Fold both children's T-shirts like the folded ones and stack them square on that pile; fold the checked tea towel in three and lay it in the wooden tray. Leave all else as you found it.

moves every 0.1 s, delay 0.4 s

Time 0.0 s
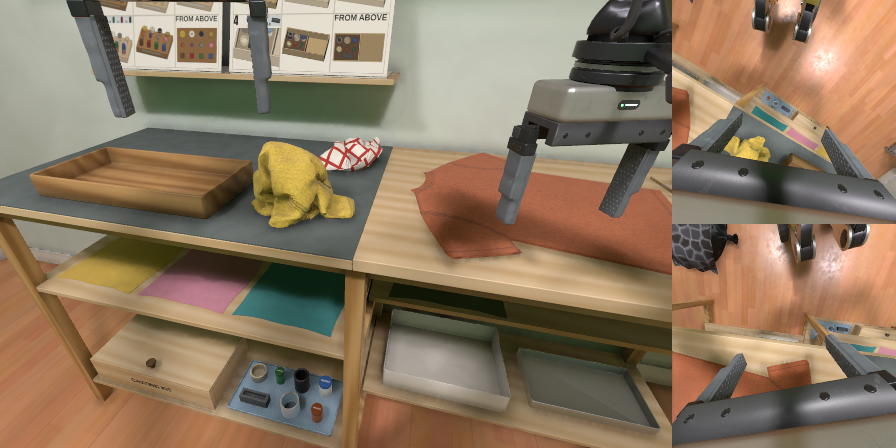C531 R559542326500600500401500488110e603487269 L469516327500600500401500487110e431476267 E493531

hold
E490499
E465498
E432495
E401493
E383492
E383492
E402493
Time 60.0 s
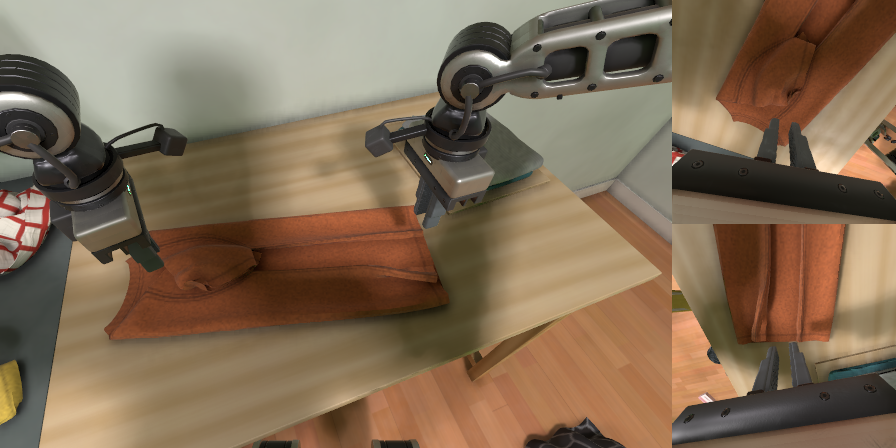C552 R533591326500600500465500594016e594511297 L441590308500600500554500416015e381519271 E500552

R491483502500488500500 L480492528500482500500
R493486502500490500500 L482494525500485501500
R495489501500492500500 L486495520501489501500
R497494501 L493497511501494500500
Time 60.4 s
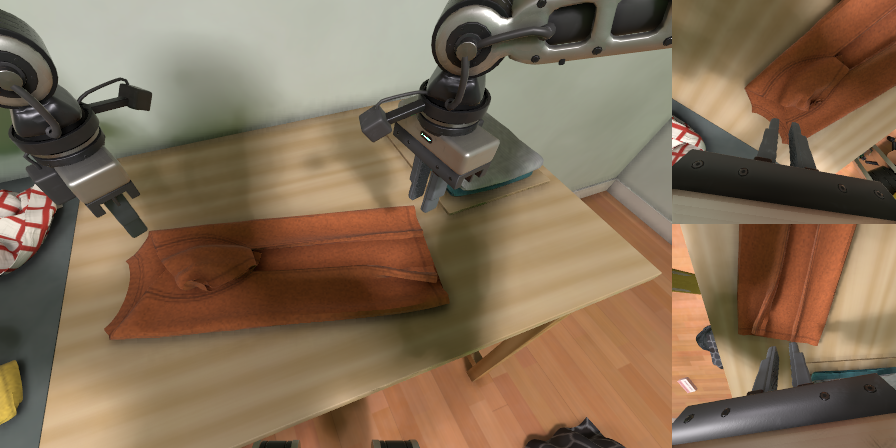C552 R530583326501600500447501585016e592507297 L433585318500600500574499433015e381517270 E500552

hold
L500501500
hold
hold
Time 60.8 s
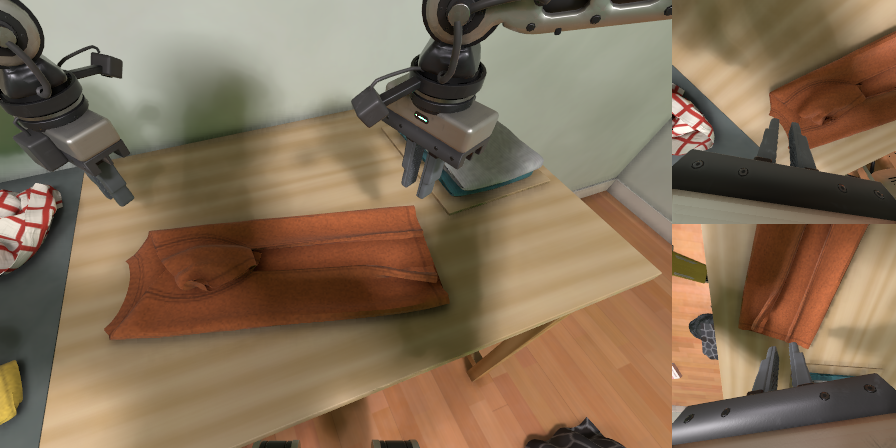C552 R527578327501600500437501577016e590505297 L426583327500600500586500449015e382517272 E500552

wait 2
R499500500 L501500501 B500500502
R498500500500499500500 L502500501 B500500504
R497500501 L502500501 B500500506
R497500501 L503500502500501500500 B500500507
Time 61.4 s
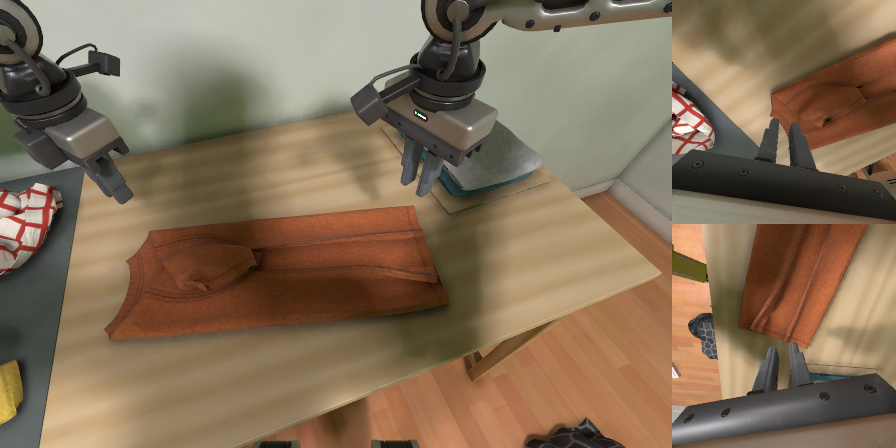C552 R527577327500600500436500577016e590505297 L426583328500600500587500450015e382517272 E500552

R497500501 L504500503 B500500509
R497500501500499500500 L505500504500502500500 B500500511
R497500500 L506500505500502500500 B500500513
R497500500500499500500 L508500505500502500500 B500500514
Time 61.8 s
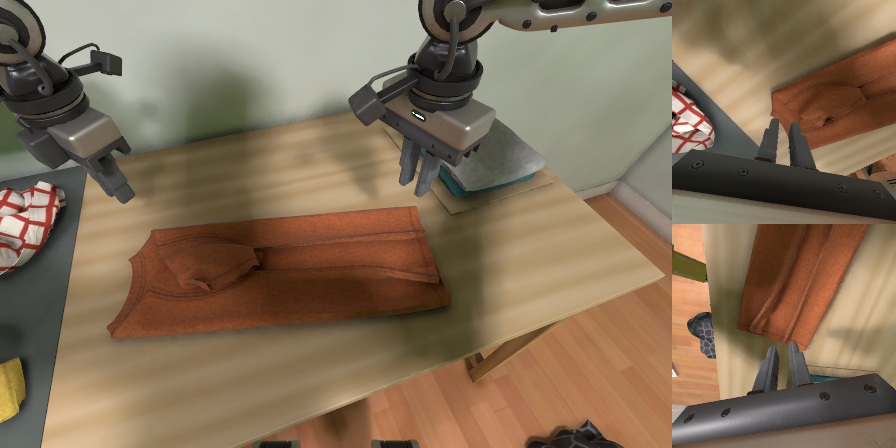C552 R526577327500600500435500576016e589505298 L426583328500600500587500450015e382516272 E500552

R497500501 L510500506500503500500 B500500516
R498500501 L511500507500503500500 B500500517
R498500500500499500500 L512500507500503500500 B500500518
R498500500 L513500508500503500500 B500500520
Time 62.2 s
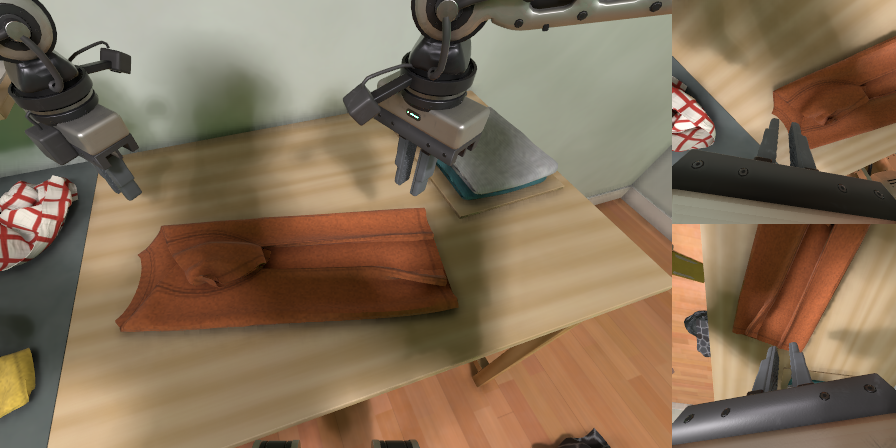C552 R525577328501600500435501576016e588505299 L428583330500600500585500448015e383516274 E500552

R497500501 L514500508500503500500 B500500521
R497500501500499500500 L515500509500504500500 B500500522
L516500509500504500500e513495513 B500500522
R499500500 L517500509500504500500 B500500523
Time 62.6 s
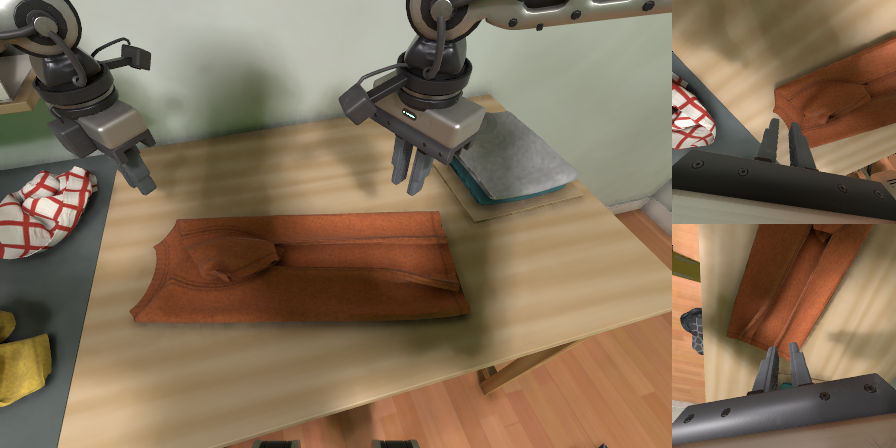C552 R524577328501600500434501575016e587505299 L433583333500600500583500444015e387516279 E500552

R499500500 L518499509500505500500 B500500524
R498500500 L519500509500505500500 B500500524
L519500509500504500500 B500500524
L520500508500505500500 B500500525
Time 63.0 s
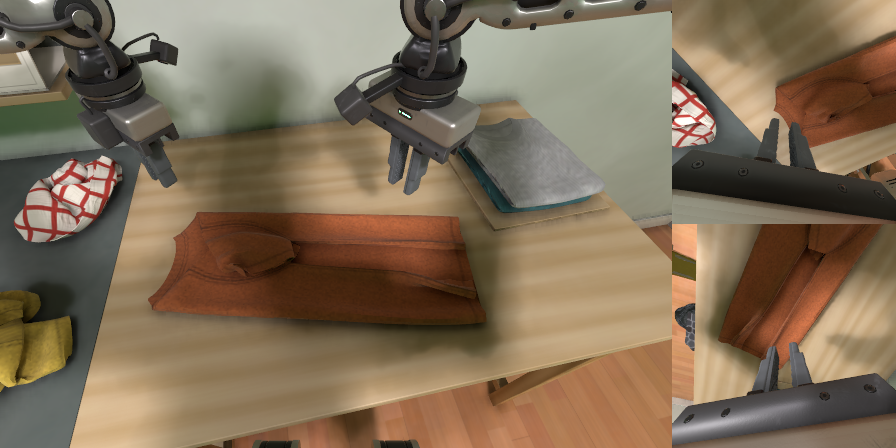C552 R523577328501600500433501574016e586505300 L439583336500600500580500440015e391515283 E500552

L520500508500505500500 B500500525
L520500508500505500500 B500500524
L521500508500505500500 B500500523
L521500507501505499500 B500500523
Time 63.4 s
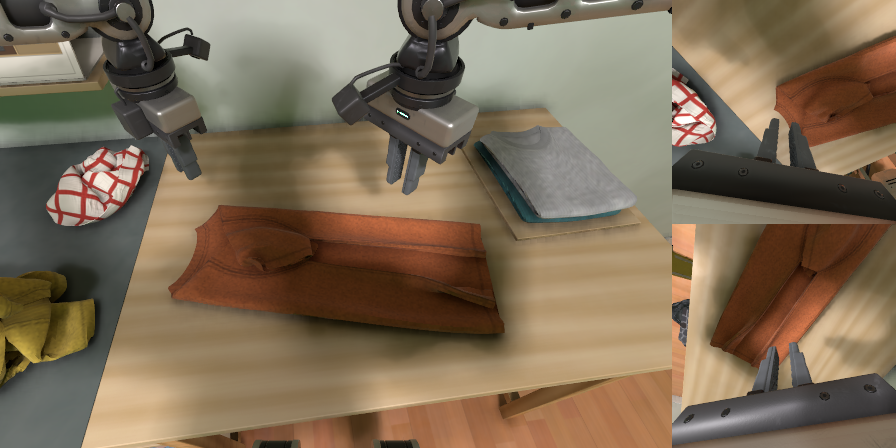C552 R522577328501600500433501574016e586505299 L448582341500600500576500435015e398514290 E500552

R501500500 L520500507501504499500 B500500523
L519500507500504500500 B500500522
R501500500 L519500506500505500500 B500500521
R502500500 L519500505500505500500 B500500520
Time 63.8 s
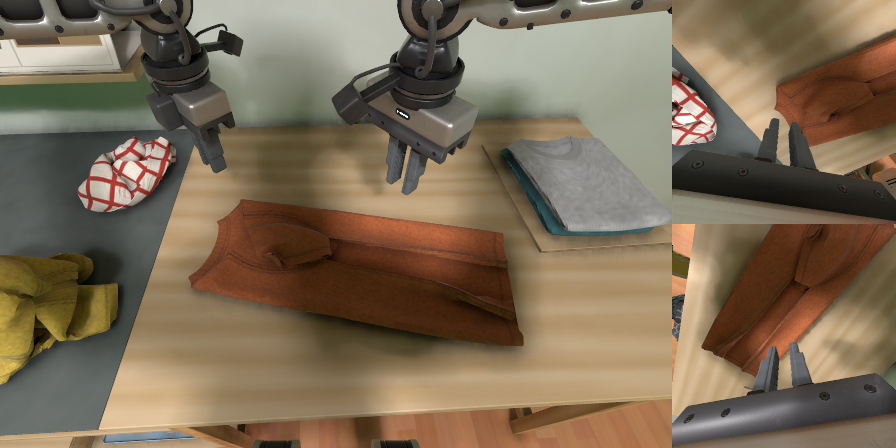C552 R522577328501600500433501574016e586505299 L456582344499600500570500429015e405514296 E500552

R502500500 L518500505500504500500 B500500518
R502500500500501500500 L518500504500504500500 B500500517
R503500500 L517500504500504500500 B500500516
R502500499 L515500503500503500500 B500500515
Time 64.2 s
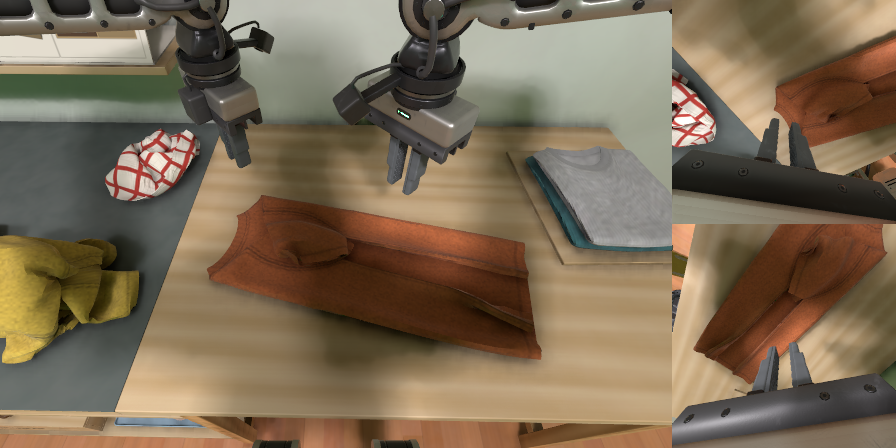C552 R522577328501600500433501574016e586505299 L465582347500600500565500424015e412515299 E500552

R502500499 L514500503500503500500 B500500513
R503500499500501500500 L513500502500503500500 B500500511
R504500499 L512500502500502500500 B500500509
R503500499500501500500 L511500502500502500500 B500500507
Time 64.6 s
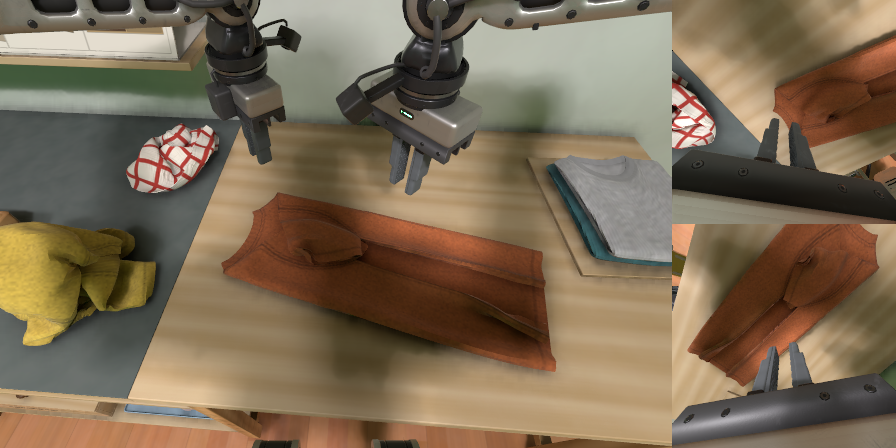C552 R523577328501600500434501575016e587505299 L472582349500600500561500420015e419515303 E500552

R503500500 L508500502500502500500 B500500505
R503500500500501500500 L507500501501502500500 B500500504
R503500499 L505500501
R503500499500501500500 L504500500500501500500
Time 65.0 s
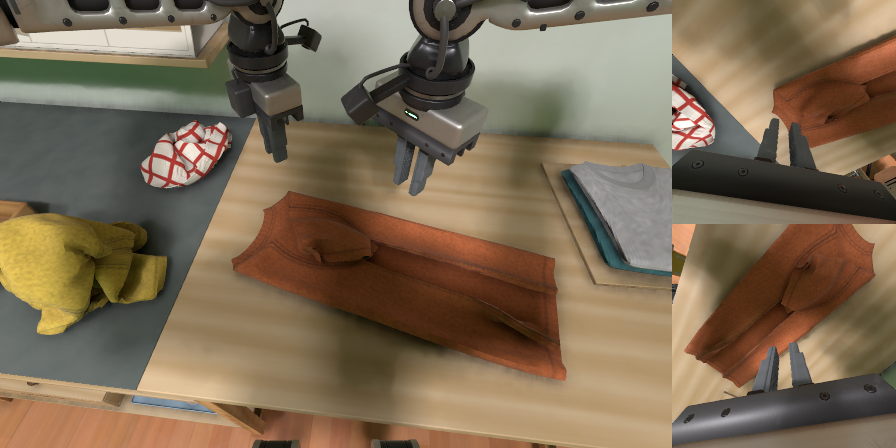C552 R525577328501600500434501575016e588505298 L478582350500600500557500418015e424516304 E500552

R503500500 L503500500
R502500500 L503500500
hold
hold
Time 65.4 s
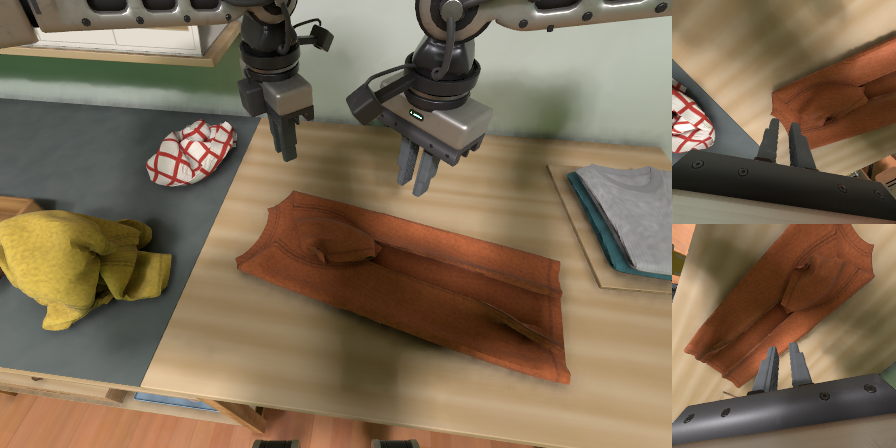C552 R526577327501600500435501576016e589505298 L481582350500600500555500417015e426516305 E500552

R489500497501498500530 L500500501500496500531
R477501495501495499500 L499501502499492501500
R465502492502493499500 L498502503499489501500
R459503491503492499500 L498504504498486501500
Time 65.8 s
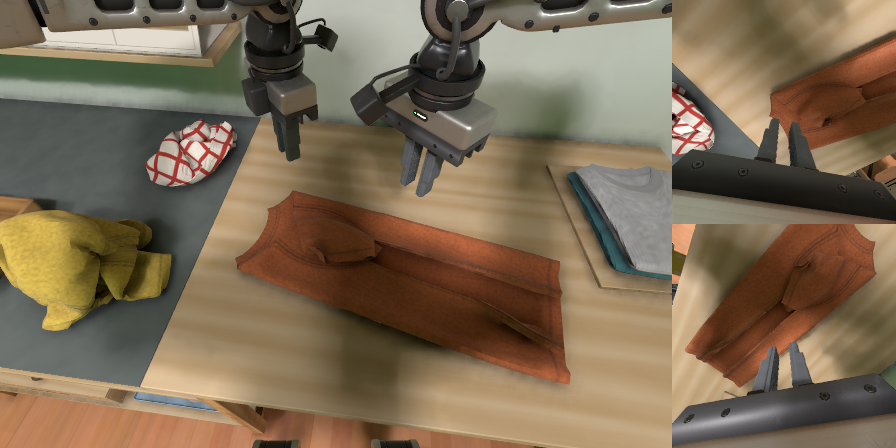C552 R527577327500600500436501577016e590505297 L482582350500600500555500416015e427516306 E500552

R457505491503491498500 L499505503498485501500
R458507492503491498500 L499507503499485501500
R460508493503491499500e460501508 L499508503499485501500
R461508493503490499500e462500505 L499509503498484501500
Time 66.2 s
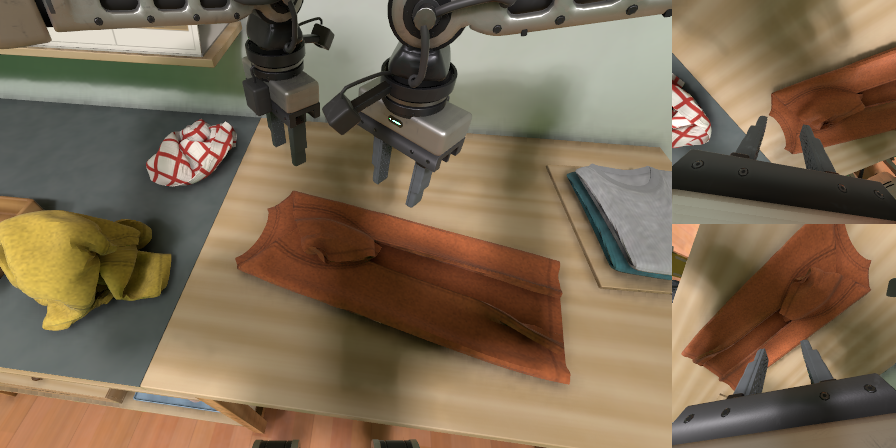C552 R518578325501600502431500572046e583505300 L482583351499600499563500422046e428517306 E500552

R463509494503490499500 L499509502498484501500
R465511495503491499500 L499510501499485502500
R467512496503491499500 L500512501499485502500
R467513496503491499500 L500513501499486501500
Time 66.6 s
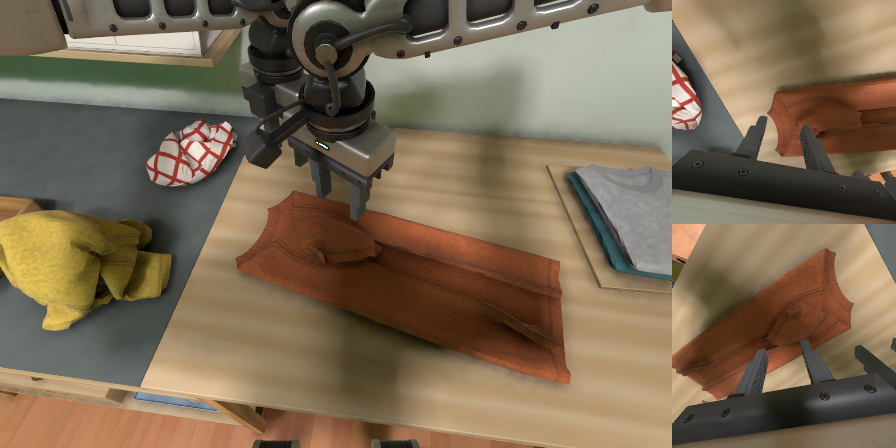C552 R500580322504600506422499563046e566505305 L482586353498600496579499439046e431518307 E500552

R467516499502491499500 L500514500499490500500
R467520501500491499500 L500515500499495500500
R469526505500491499500 L500519500
R473531507500491499500 L500522500
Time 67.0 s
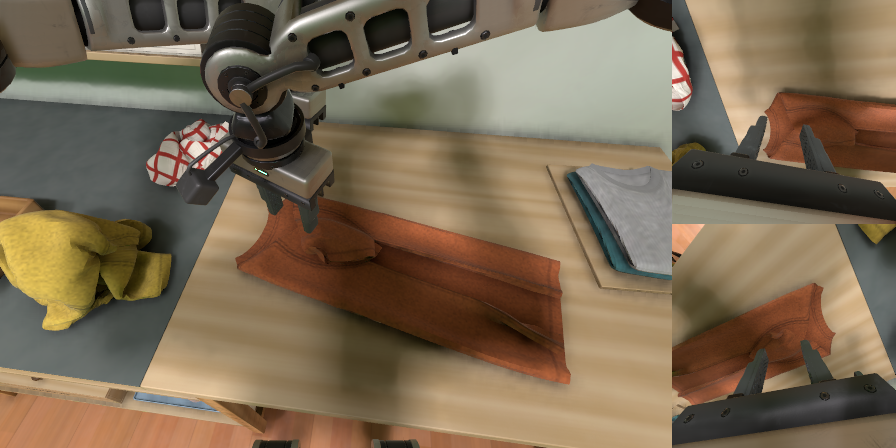C552 R485585319505599511414498551046e550508306 L481590353497600493591500459046e433521307 E500552

R482535506500493500500 L500527500
R491535503500496500500 L500529500
R498532501 L500527500
R499525501 L500521500
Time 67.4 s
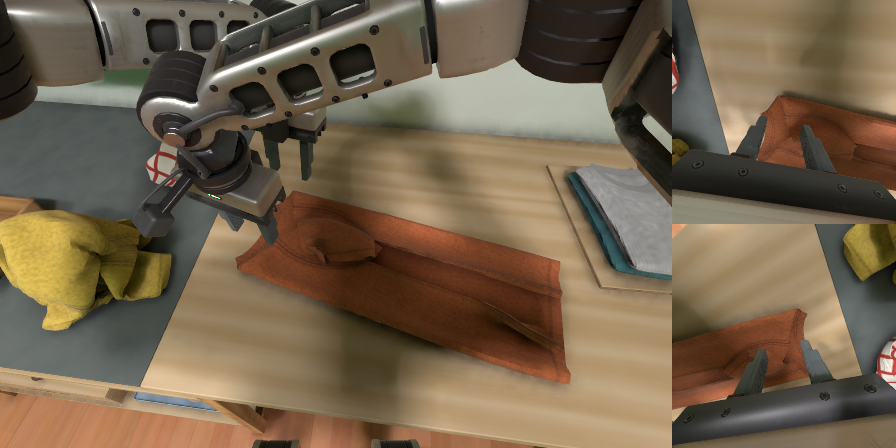C552 R471594320505599513408500539046e536516305 L481597353497600492595500468046e434525308 E500552

R500514500 L500512500
L500504500
hold
hold
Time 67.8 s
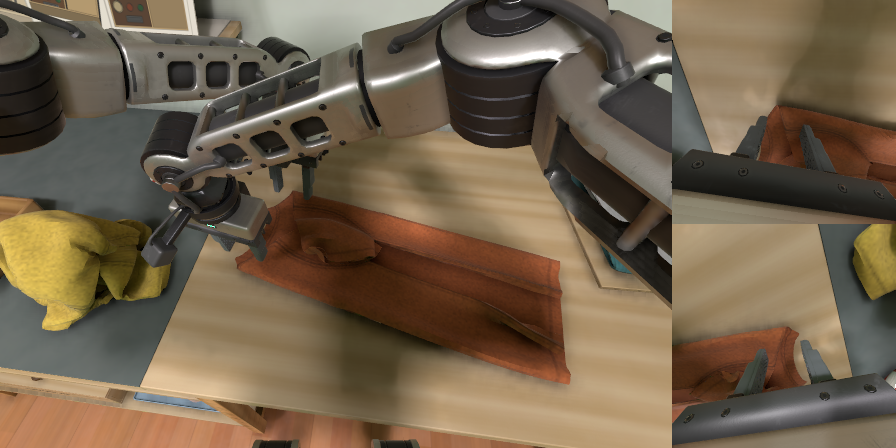C552 R466608321505599513405501532046e529526304 L481609353497600491595500468046e436531308 E500552

R499502501499500495500e492511496 L500503501498499495500
R499504501497500490500e484520492 L500505501497499490500
R500504500497500492500
L499501500499500497500
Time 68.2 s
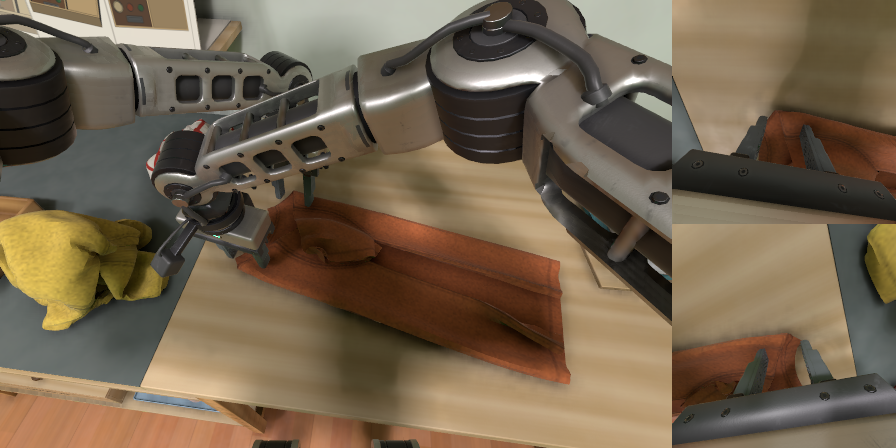C552 R466612321505599513405500532046e528528304 L481612353497600492595500467046e437533308 E500552

L501498500500500499497
R500500500 L500500500500500500500
hold
hold
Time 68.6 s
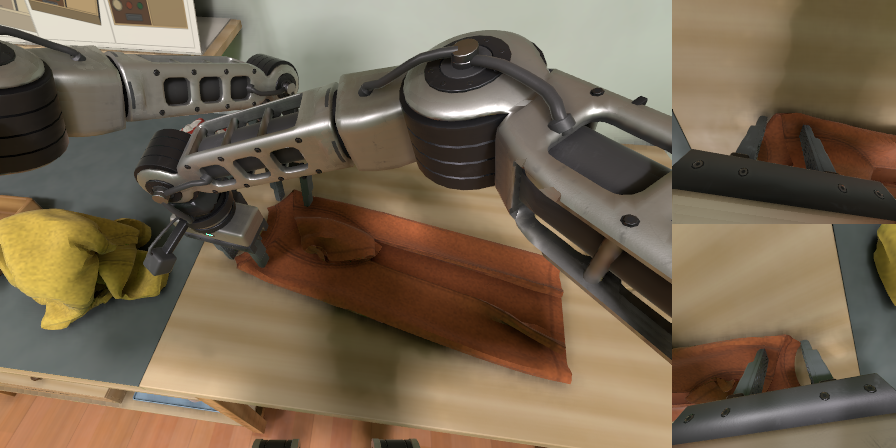C552 R466612321514599510406510532046e524533301 L481612353506599489594491468046e434535307 E500552

hold
R500501500 L500501499
R500502500 L501502499
R501504500 L500503500500500500503
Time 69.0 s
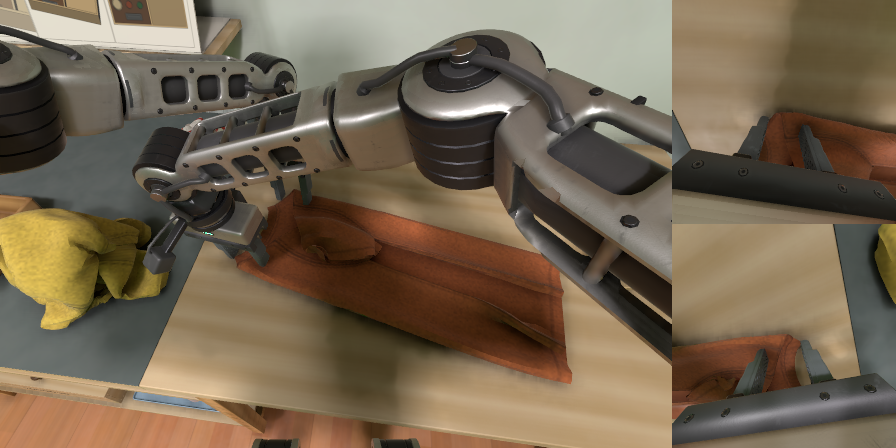C552 R465612321514598510406510532046e524533301 L481612354507599489594490468043e433535307 E500552

R501504500 L500504500
R501504501 L500504500
L501504499
R501504500
L500504499499500500497
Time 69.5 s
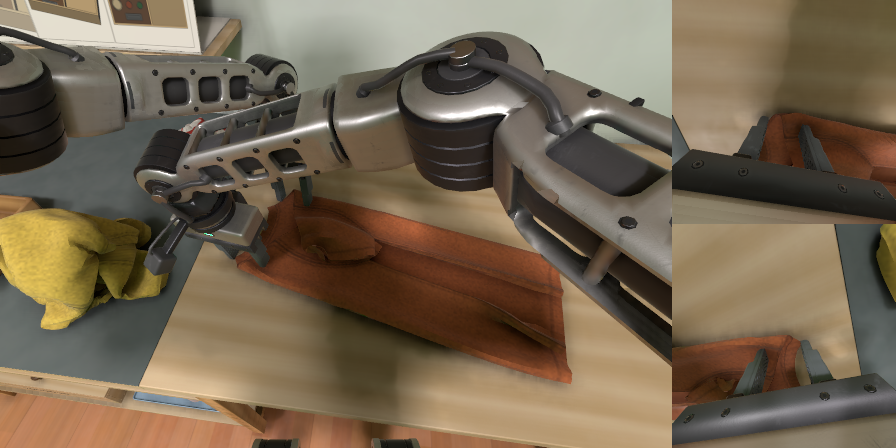C552 R466613321514598510406510532046e524533301 L481613353507599489594490468043e433535307 E500552

L500504499499500500496
hold
L501504499499500499503
hold
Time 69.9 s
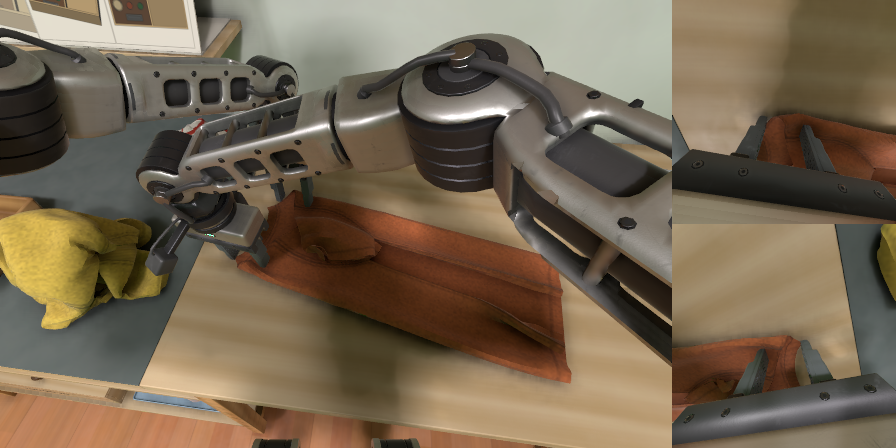C552 R465613322514599510406510532046e524533302 L481613354506599489594491468046e434535308 E500552

hold
hold
hold
R501504500499500499495 L500504500499500499495
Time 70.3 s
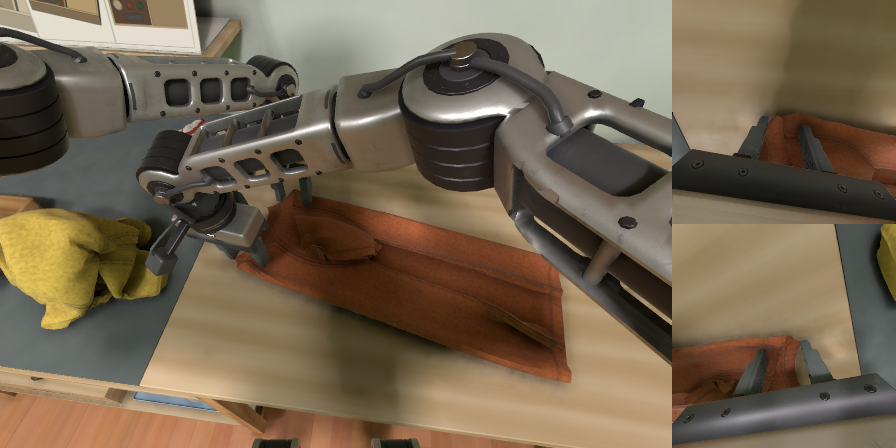C552 R465613322513599511406509532046e524533302 L481613354506599489594491468046e434535308 E500552

hold
R501504500500500499495 L501504499500500500495
R501503500500500499495
R501503500500500499495 L501503499499501499495
R501503500499500500495
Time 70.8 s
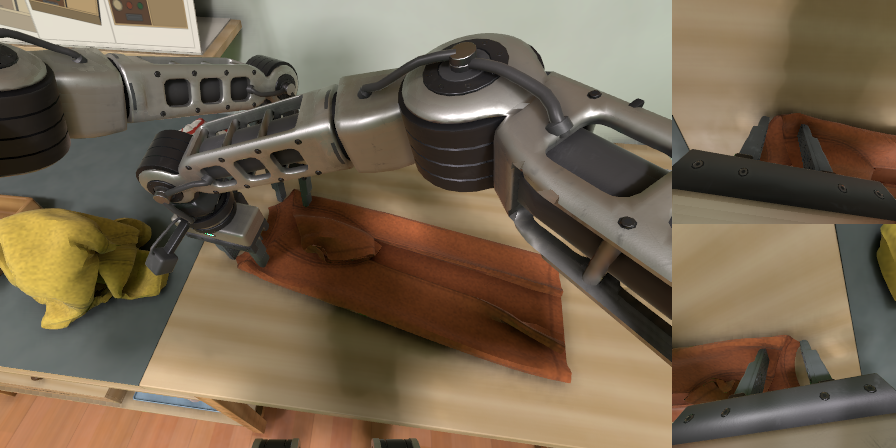C552 R465613322513599510406510532041e524533302 L481613354507599489594490469041e434535308 E500552

R501504500499500500495 L500503499499500500495
R501504500500500499495 L500504499500500500500
R501503500500500499495 L500504500500500500495
R501504500500500500495
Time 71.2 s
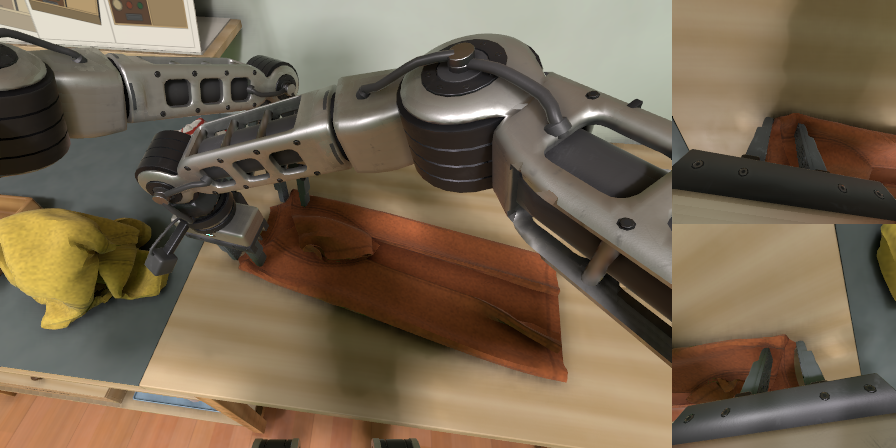C552 R465613322514598511406510532031e524533301 L481613354507599489594490468032e434535308 E500552

R501504500500500500495 L499504500499500500495
R501504500500500500495
R501504500499500499495 L498504500500500500495
R500504500499500500495
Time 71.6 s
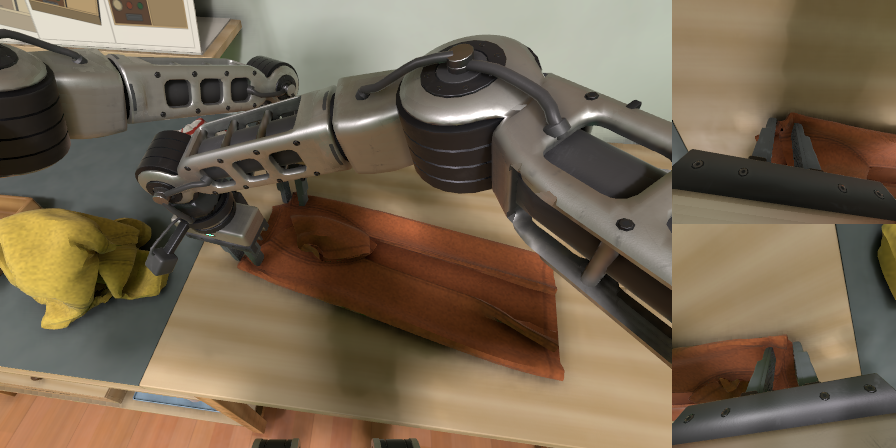C552 R466613322514598510406510532023e524533302 L482613354507599489594490468023e434536308 E500552

R500504500500500500495 L498504500500500501495
R500505500500500500495
R500505500500500500496 L499504500500500501497
R499504500500500500497
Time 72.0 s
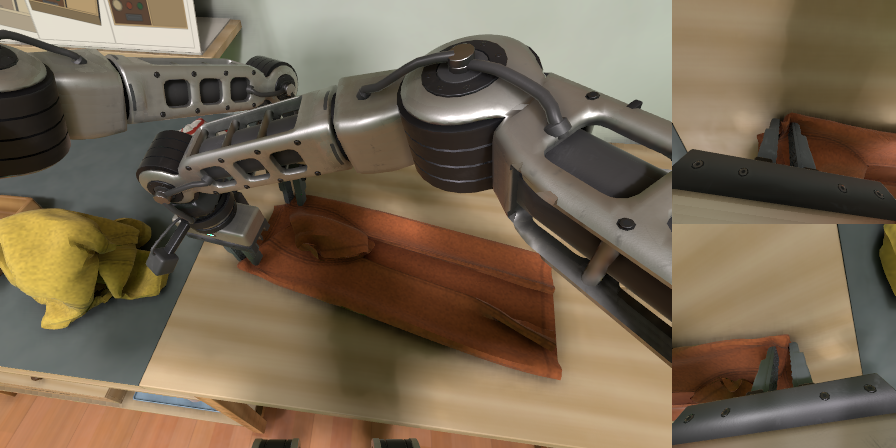C552 R466613322514598510406510532015e524533302 L482613354508599489594489468014e434536308 E500552

R499504500500500500497 L499504500499500500497
hold
R500505500500500501497
hold
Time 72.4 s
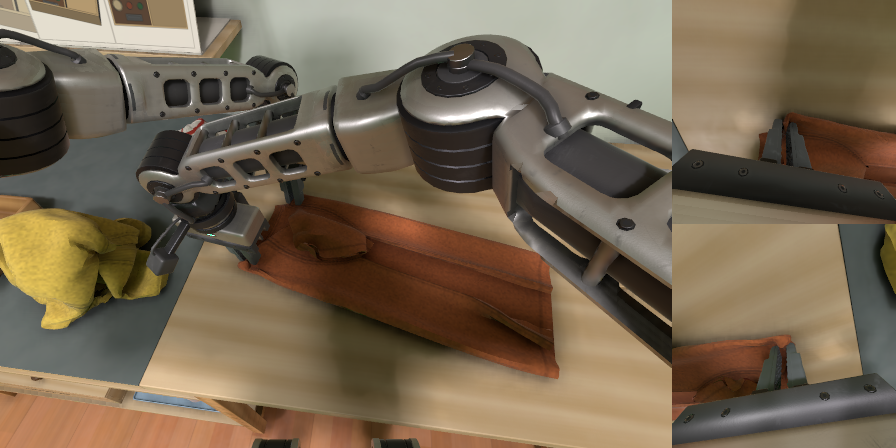C552 R466613322514598510406510532007e524533302 L481613354507599489594490468008e433536308 E500552

R500504500
hold
hold
R500504500499500500504
